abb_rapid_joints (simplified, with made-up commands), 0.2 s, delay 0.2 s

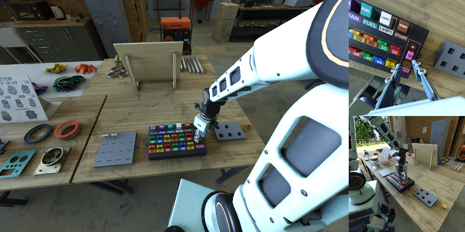R joints -21 10 1 134 0 35 143, 336 123 103, 0 0 -100, 87 -50 0, 36. Torso joints 374. Base. Camera -7 159 656, 61 20 -77, 31 -95 0
MoveAbsJ [-21.3,10.2,0.8,134.2,-0.5,35.5,142.5], v10, fine, tool0;
g_MoveTo 36.0;
Set_torso [374.2];
Set_base [0.0,0.0,0.0];

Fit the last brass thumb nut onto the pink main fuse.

MoveAbsJ [-10.4,11.6,0.5,128.7,-0.1,39.4,105.4], v300, fine, tool0;
g_MoveTo 45.9;
